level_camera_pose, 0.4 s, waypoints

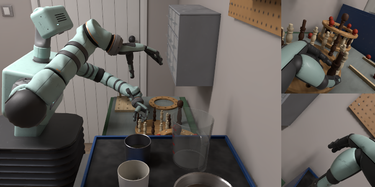R 16 266 835, 43 90 8, 89 -43 17, 81, tips 13 -10 103, 18 89 104, 3 90 105. L -10 639 1171, -35 41 -84, -92 -1 38, 14, tips 12 -20 104, 13 -59 105, 5 -37 62. Base. Camera 710, 0 39 92, 100 0 0
R504566459543590508589457517081t500500500i500500500m500500500 L497660543465541416408499538014t500500500i500500500m500500500 B500500500

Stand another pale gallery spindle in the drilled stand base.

L500656549465541416408499538015m500500501
